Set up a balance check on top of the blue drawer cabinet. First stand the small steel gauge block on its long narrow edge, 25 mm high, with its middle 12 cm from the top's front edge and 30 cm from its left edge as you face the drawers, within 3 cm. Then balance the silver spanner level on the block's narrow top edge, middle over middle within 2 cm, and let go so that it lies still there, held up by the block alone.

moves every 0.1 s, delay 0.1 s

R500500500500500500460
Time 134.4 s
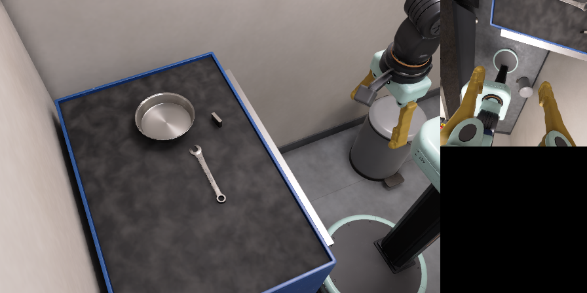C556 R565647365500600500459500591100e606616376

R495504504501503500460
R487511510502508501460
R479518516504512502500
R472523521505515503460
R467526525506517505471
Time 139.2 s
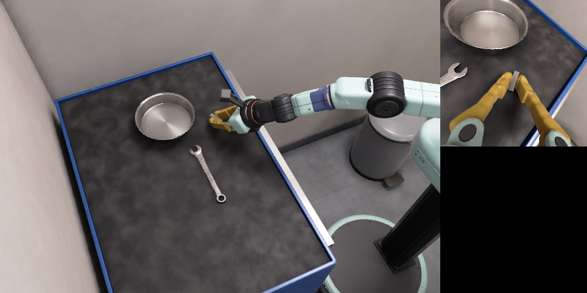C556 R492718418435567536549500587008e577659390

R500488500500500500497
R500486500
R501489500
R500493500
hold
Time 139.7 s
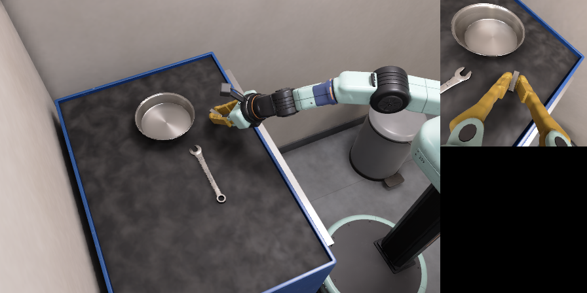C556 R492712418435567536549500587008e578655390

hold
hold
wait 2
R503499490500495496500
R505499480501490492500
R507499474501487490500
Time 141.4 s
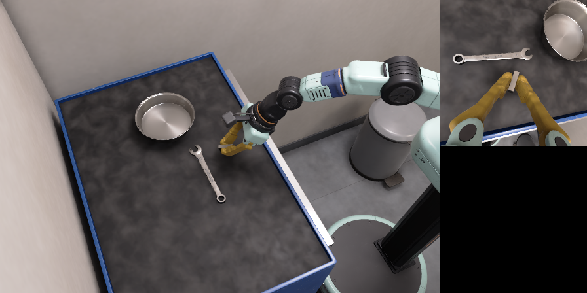C556 R500712390445583492485500599008e580647389

R503501486493482503500
R502502488493483505500
R502503490493484507500
R501503492494485510500
R501504493494487511500
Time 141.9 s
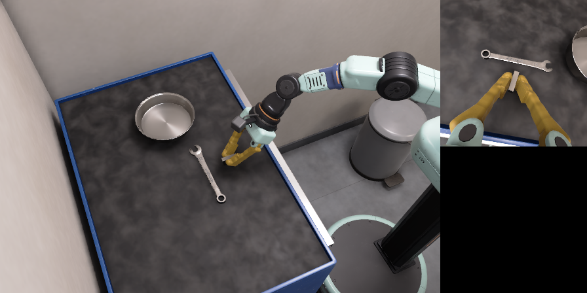C556 R501713383445576465455508589008e580650394

R501507495495490510500
R500509497497494507500
R500509499498497504500
R500509500
R500506500
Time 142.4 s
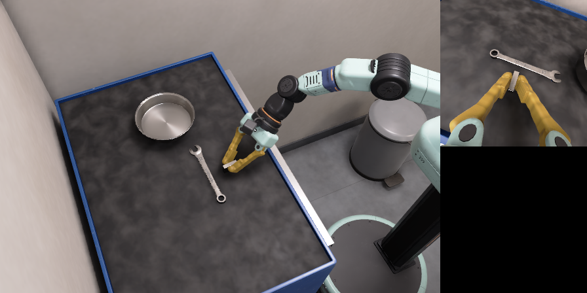C556 R501717381441565453443507582008e579655397

hold
hold
R500501500500500500518
hold
hold
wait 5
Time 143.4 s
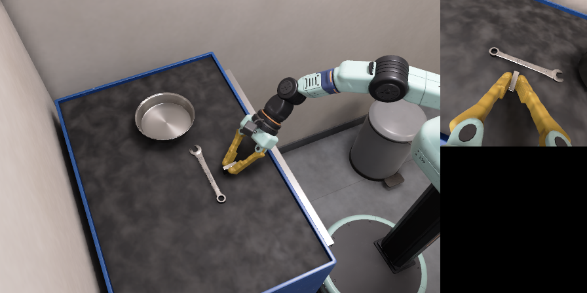C556 R501718381441565453443507582009e579656397

hold
R500500500
R500495500
R500485500501501499500
R500480499502504495525
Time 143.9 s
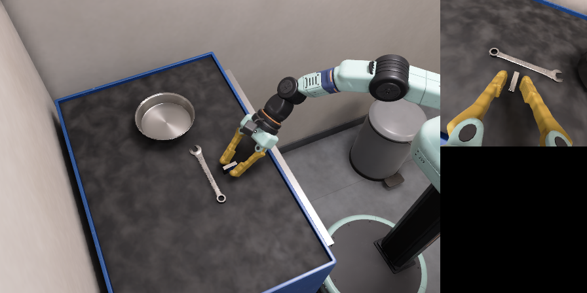C556 R501715381441566454443507582026e580653397

R500482498503507491500
R498487497504511489500
R496491496506514489500
R494493494507515490500
R493495492506517493500
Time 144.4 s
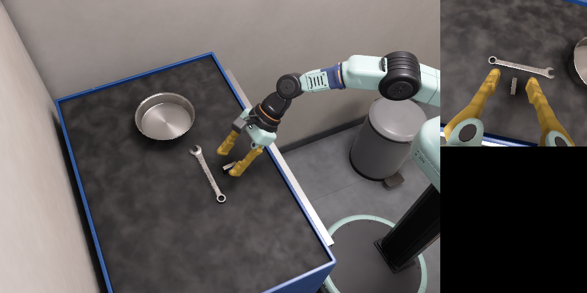C556 R500709379446580472463508592051e580647389

R492498491506518496500
R490499489506519499500
R489500489505519501500
R489501488504519504500
R490502489503519506500
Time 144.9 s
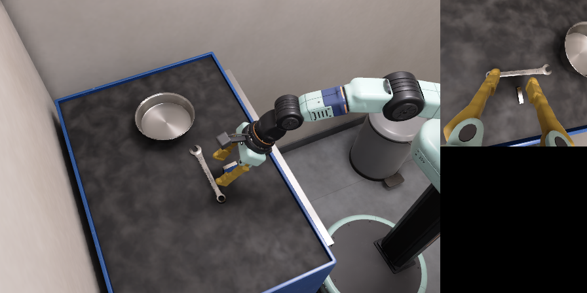C556 R495708373442582499496498600051e579650378

R491502490502518508500
R493503492501517509500
R494504495499515509500
R496503498499511508500
hold
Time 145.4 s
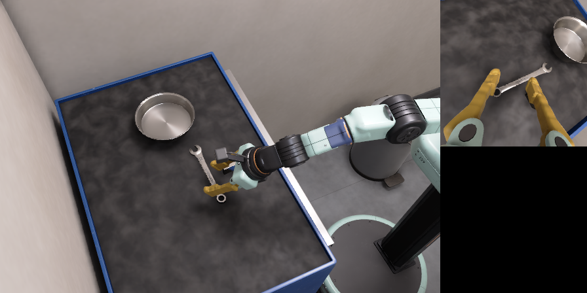C556 R491710370433572517524499597051e579655370

R500500500500502501500
hold
hold
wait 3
R501507500499499500496
R501514500
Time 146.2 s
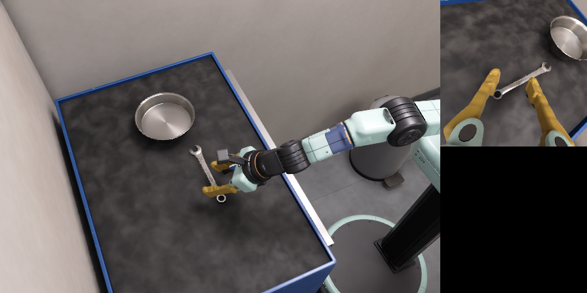C556 R491710369433572518526499597051e579655370

R501516500
R500514500
R500512500
R500509500
R500507500
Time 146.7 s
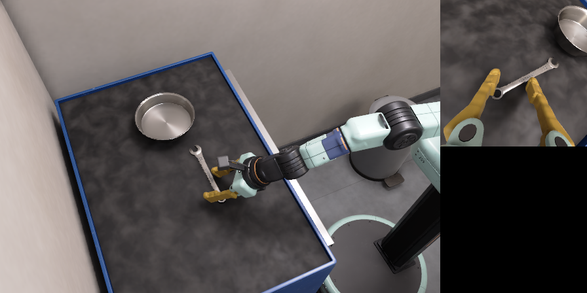C556 R491718370433572517525500597051e578659370

R500505500
hold
R500504500
R500504500500500499490
R500504500500500499490
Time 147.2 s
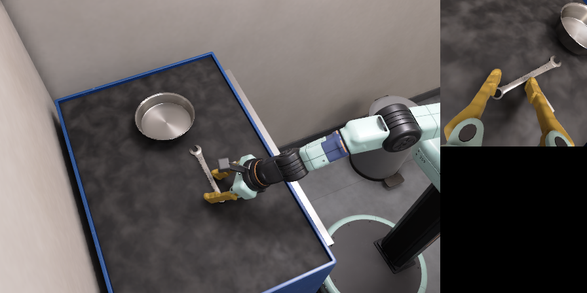C556 R491719370432572517525500597045e578660370

R500504500500500500490
R500504500500500500490
R499503499500500499485
hold
hold
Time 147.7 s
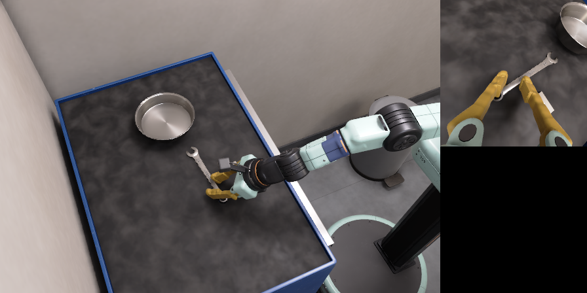C556 R492719369433572517525500597015e578660370

hold
hold
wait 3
R504503500500502500496
R509503499499505499500
R514503497499509498500
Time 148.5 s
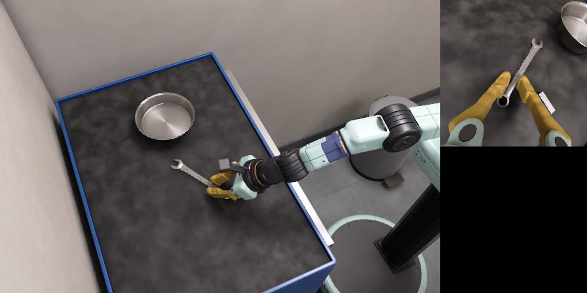C556 R492719369433572518527500596014e578658369

R517503496499512497500
R519503495499512496500
R516503496499510497500
R512503497499505498500
R510503499499500498514
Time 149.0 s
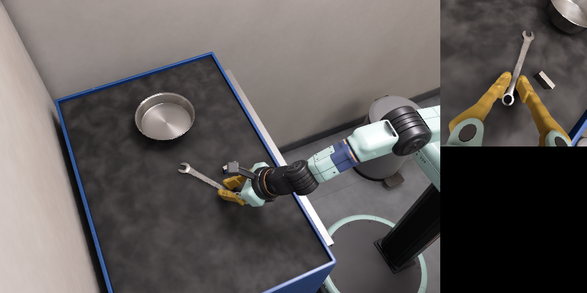C556 R500719367439574529543500590012e580655365

R507503499
hold
hold
hold
hold
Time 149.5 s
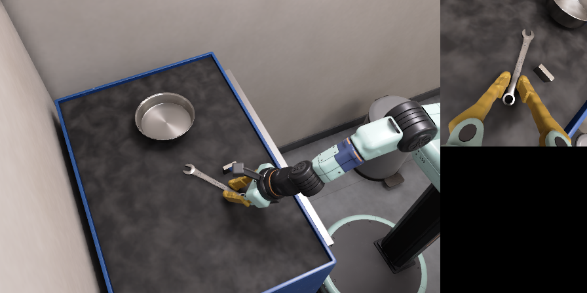C556 R502719366439575527542501591025e581652365

R502503503
R503497503499501497500
R505491501498501496513
R510485497497502494500
R515485493496503491500
